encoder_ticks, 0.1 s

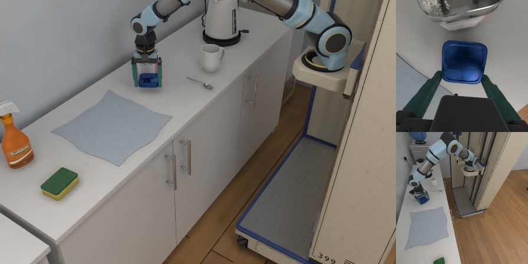R joints 49 54 -25 84 27 48 65, 432 -688 51, 0 0 -100, -53 85 0, 78. Torso joints 608. Camera 1472 211 934, -65 -42 -63, -55 84 1
2604,2662,1768,2998,2355,2597,2788,78,608

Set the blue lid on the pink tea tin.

2592,2610,1759,2998,2325,2646,2771,76,608
